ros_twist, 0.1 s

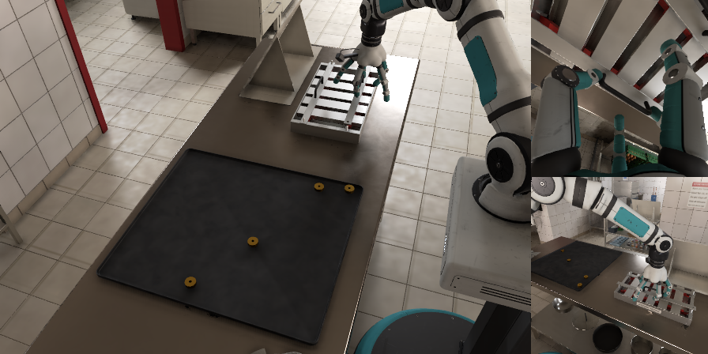R 453 -526 96, 1 -1 -100, -29 -96 0, 83, tips 0 -52 146, 89 -29 145, 34 50 147, -21 29 145, -89 -29 145. Base. Camera 273 784 933, 28 -67 -69, -94 -35 -4

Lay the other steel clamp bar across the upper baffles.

twist: {linear: {x: -0.003, y: 0.003, z: -0.016}, angular: {x: 0.00, y: 0.00, z: 0.00}}
gripper: {position: 0.068}
thumb: {thumb_x: 0.000, thumb_y: 0.000, thumb_z: 0.000}
index: {index_x: 0.000, index_y: 0.000, index_z: 0.000}
middle: {middle_x: 0.000, middle_y: 0.000, middle_z: 0.000}
ring: {ring_x: 0.000, ring_y: 0.000, ring_z: 0.000}
little: {little_x: 0.000, little_y: 0.000, little_z: 0.000}
cmd_vel: {linear: {x: 0.000, y: 0.000}, angular: {z: 0.00}}
